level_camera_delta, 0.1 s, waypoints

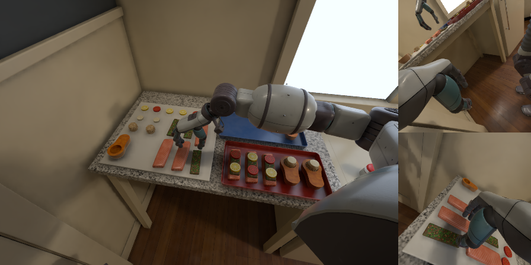R -36 556 470, 1 100 1, -98 1 20, 59, tips 21 18 154, 30 97 155, 6 98 155. L -319 755 27, 4 100 7, -58 8 -81, 35, tips 22 -30 153, 30 -85 155, 6 -86 154. Base. Head -25 46. Camera 1542, 0 72 69, 100 0 0

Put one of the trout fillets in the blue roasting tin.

R456501488501499500501t500500500i500500500m500500500 L500500500500501499501t500500500i501499499m500500500 B500500500 E500500
